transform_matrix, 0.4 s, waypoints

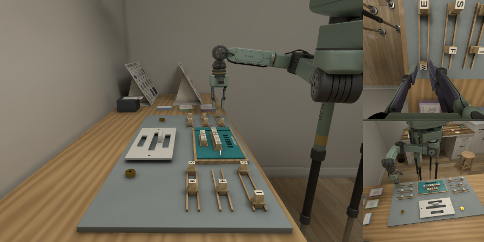R 428 -451 82, 0 1 -100, 98 -22 0, 28. Base. Camera 811 582 340, -18 -94 -30, -98 19 -2
matrix: 0.215 0.977 -0.003 0.428 0.976 -0.215 0.008 -0.451 0.007 -0.005 -1.000 0.082; gripper: 0.028
base: 0.000 0.000 0.000

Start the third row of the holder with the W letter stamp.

matrix: 0.215 0.977 -0.005 0.427 0.977 -0.215 0.000 -0.455 -0.001 -0.005 -1.000 0.081
